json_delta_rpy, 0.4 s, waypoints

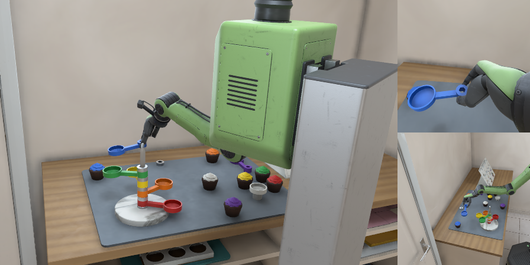R 661 -316 148, 30 23 -92, 64 -77 1, 15, tips 15 26 124, 16 66 125, 6 45 63, -10 43 56. Base. Camera -273 657 671, 55 -77 -34, -80 -59 5

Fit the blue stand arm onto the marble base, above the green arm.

{"arm": {"position": {"x": -60.0, "y": 94.8, "z": 98.8}, "rotation": {"roll": -0.4, "pitch": -3.5, "yaw": 9.7}, "grip": 0.00, "thumb": {"thumb_x": 2.0, "thumb_y": 22.5, "thumb_z": -6.8}, "index": {"index_x": 2.6, "index_y": -20.2, "index_z": -6.6}, "middle": {"middle_x": 0.0, "middle_y": 0.1, "middle_z": 0.0}, "ring": {"ring_x": 0.0, "ring_y": 0.0, "ring_z": -0.1}}}
